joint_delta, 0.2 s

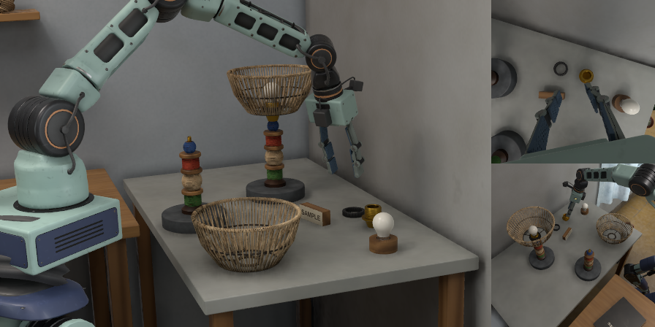R joints 9 48 -33 78 43 49 -51, 633 -291 889, 31 -3 -95, -6 -100 1, 57. Torso joints 296. Base. Camera -962 -1171 1350, 79 57 -24, 58 -81 -4

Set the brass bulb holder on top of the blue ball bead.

R529545510469529459517500 B500500500
